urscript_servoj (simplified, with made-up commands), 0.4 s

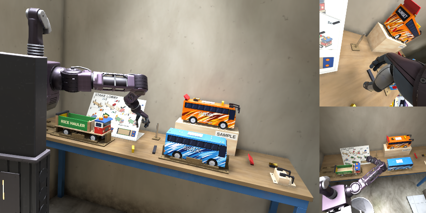R joints 98 70 -125 97 49 -67 106, 476 -448 918, -1 1 -100, 47 -88 -1, 40, tips 13 13 104, 20 66 106, 5 66 105, -8 34 55, -18 32 50. Torso joints 707. Base. Camera -962 -614 1358, 98 4 -20, 7 -99 11
servoj([1.7098, 1.2185, -2.1832, 1.6870, 0.8584, -1.1676, 1.8450])
rq_move(129)
set_thumb([0.013, 0.013, 0.104])
set_index([0.020, 0.066, 0.106])
set_middle([0.005, 0.066, 0.105])
set_ring([-0.008, 0.034, 0.055])
set_little([-0.018, 0.032, 0.050])
set_torso([0.707])
set_base([0.000, 0.000, 0.0000])

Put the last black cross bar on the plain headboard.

servoj([1.5277, 1.1804, -2.1832, 1.3809, 0.9612, -1.1205, 2.0480])
rq_move(128)
set_base([0.000, 0.000, 0.0001])
